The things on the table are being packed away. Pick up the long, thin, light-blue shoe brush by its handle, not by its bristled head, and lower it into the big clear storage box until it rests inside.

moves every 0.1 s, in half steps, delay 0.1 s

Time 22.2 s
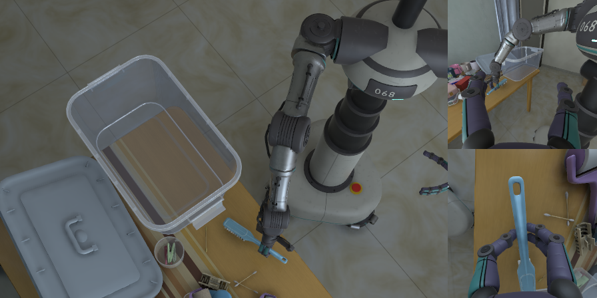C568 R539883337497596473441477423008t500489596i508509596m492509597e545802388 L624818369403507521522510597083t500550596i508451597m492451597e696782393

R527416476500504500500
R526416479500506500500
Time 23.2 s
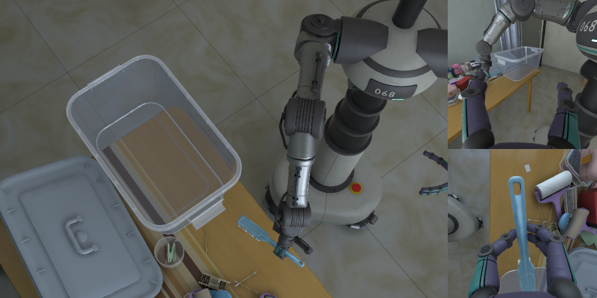C568 R545859332495596473436476427008t500489596i508509596m492509597e550784387 L624818369403507521522510597083t500550596i508451597m492451597e696782393

R497432494500502502500
R490418499500504504500
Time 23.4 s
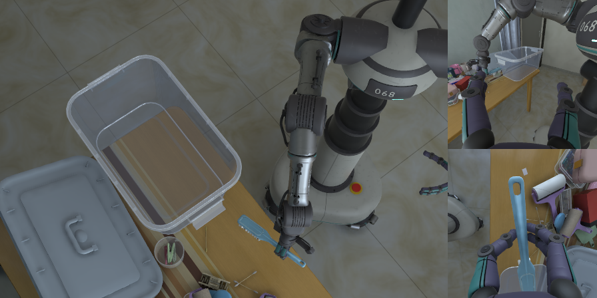C568 R544849331494596473436475427008t500489596i508509596m492509597e550779388 L624818369403507521522510597083t500550596i508451597m492451597e696782393

R477410511499506504500
R463410525499508506500
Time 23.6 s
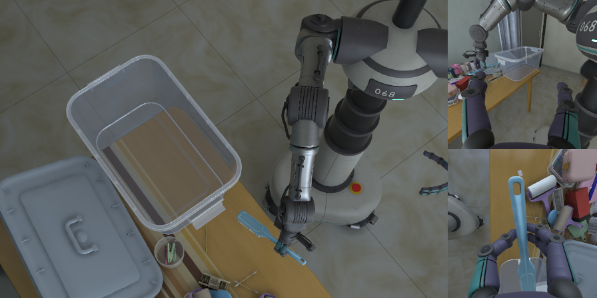C568 R543842332493596472435474429008t500489596i508509596m492509597e550772391 L624818369403507521522510597083t500550596i508451597m492451597e696782393

R446422539501510506500
R438436550500512504500
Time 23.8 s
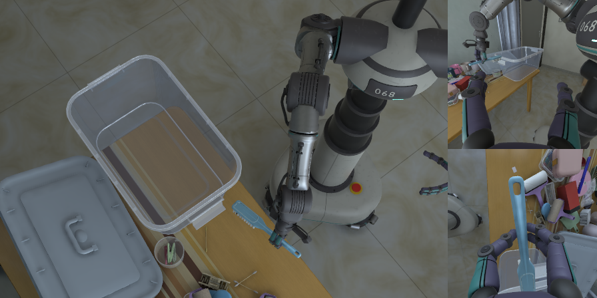C568 R535831337489596473432473432008t500489596i508509596m492509597e548765395 L624818369403507521522510597083t500550596i508451597m492451597e696782393

R431450559500512504500e464448549
R427462563500512504500
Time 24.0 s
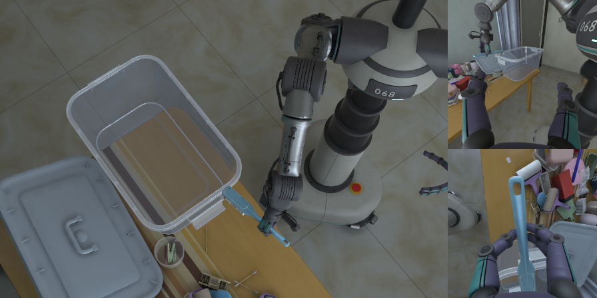C568 R529827342487595473430472434008t500489596i508509596m492509597e544758401 L624818369403507521522510597083t500550596i508451597m492451597e696782393

R424472566500512504500
R422482566502514504500
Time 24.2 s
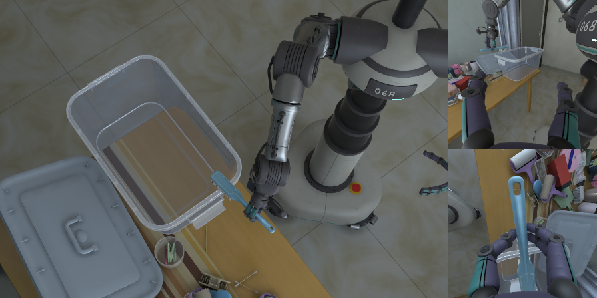C568 R521824349484595474428471437008t500489596i508509596m492509597e540754406 L624818369403507521522510597083t500550596i508451597m492451597e696782393

R422494568502514502500
R422504568502512502500
